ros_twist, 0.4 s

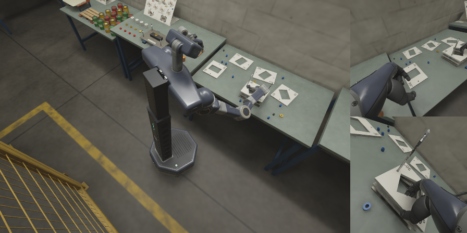R 707 -169 877, 2 2 -100, 81 58 3, 40, tips 16 17 124, 24 69 126, 6 74 125, -10 43 56, -22 42 51. L 460 327 1090, 7 -42 -91, -99 -17 0, 19, tips 15 -23 125, 15 -70 126, 6 -43 74, -10 -41 66, -21 -39 59. Base. Camera -388 -681 2105, 28 46 -84, 86 -51 0

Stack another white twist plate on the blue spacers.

right_twist: {linear: {x: 0.000, y: 0.000, z: 0.000}, angular: {x: 0.00, y: 0.00, z: 0.00}}
right_gripper: {position: 0.043}
right_thumb: {thumb_x: -0.007, thumb_y: -0.086, thumb_z: 0.021}
right_index: {index_x: 0.005, index_y: 0.050, index_z: 0.013}
right_middle: {middle_x: 0.000, middle_y: 0.043, middle_z: 0.014}
right_ring: {ring_x: 0.000, ring_y: 0.000, ring_z: 0.000}
right_little: {little_x: 0.000, little_y: 0.000, little_z: 0.000}
left_twist: {linear: {x: 0.000, y: 0.000, z: 0.000}, angular: {x: 0.00, y: 0.00, z: 0.00}}
left_gripper: {position: 0.019}
left_thumb: {thumb_x: 0.000, thumb_y: 0.000, thumb_z: 0.000}
left_index: {index_x: 0.000, index_y: 0.000, index_z: 0.000}
left_middle: {middle_x: 0.000, middle_y: 0.000, middle_z: 0.000}
left_ring: {ring_x: 0.000, ring_y: 0.000, ring_z: 0.000}
left_little: {little_x: 0.000, little_y: 0.000, little_z: 0.000}
cmd_vel: {linear: {x: 0.000, y: 0.000}, angular: {z: 0.000}}
